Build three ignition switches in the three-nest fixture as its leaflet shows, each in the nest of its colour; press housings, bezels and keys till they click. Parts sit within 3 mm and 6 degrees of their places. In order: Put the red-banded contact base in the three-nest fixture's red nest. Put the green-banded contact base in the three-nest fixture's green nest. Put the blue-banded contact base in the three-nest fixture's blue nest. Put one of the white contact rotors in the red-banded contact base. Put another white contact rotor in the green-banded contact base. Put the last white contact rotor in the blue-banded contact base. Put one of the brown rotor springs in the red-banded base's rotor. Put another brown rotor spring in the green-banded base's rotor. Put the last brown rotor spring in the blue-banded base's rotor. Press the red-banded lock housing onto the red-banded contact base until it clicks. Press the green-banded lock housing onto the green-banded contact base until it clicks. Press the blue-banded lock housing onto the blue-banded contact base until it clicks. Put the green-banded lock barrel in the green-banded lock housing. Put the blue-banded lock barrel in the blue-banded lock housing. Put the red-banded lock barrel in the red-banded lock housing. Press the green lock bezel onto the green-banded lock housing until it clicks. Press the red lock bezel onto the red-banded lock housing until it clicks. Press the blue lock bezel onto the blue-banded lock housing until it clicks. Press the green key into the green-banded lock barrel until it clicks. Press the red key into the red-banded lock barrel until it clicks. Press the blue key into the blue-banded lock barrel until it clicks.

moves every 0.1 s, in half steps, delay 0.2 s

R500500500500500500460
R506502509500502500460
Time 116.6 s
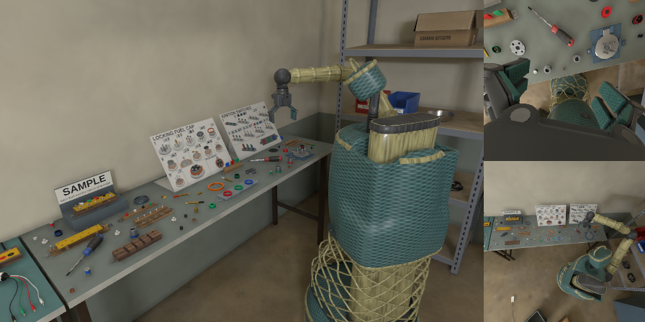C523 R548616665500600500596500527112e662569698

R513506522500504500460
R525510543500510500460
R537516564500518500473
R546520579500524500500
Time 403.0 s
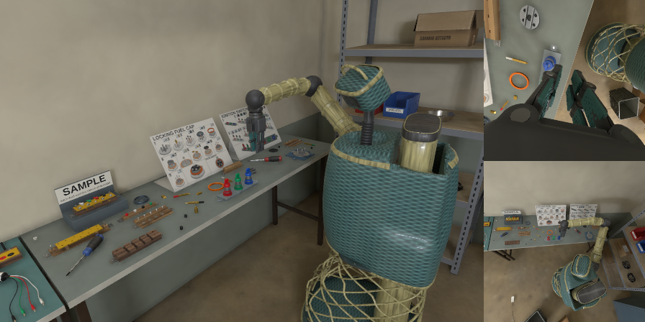C523 R511629604500600501571501430020e591577692

hold
hold
R500500500
hold
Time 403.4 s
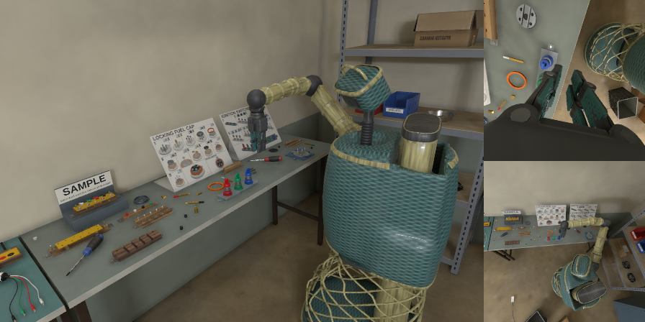C523 R511629604501600501571500430020e591577692

hold
hold
hold
hold
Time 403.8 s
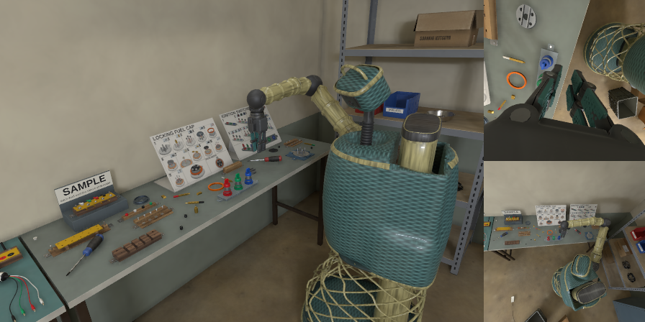C523 R511629604501600501571500430020e591577692

hold
hold
hold
hold
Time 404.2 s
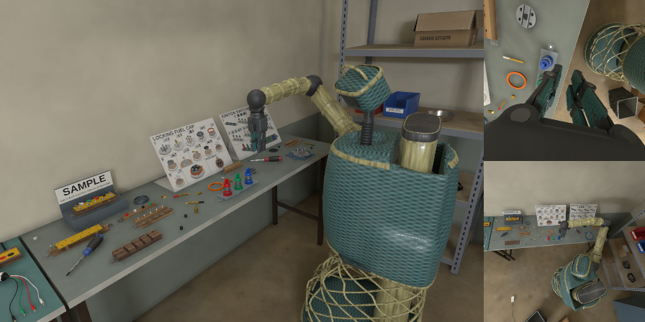C523 R511629604501600501571500430020e591577692

done
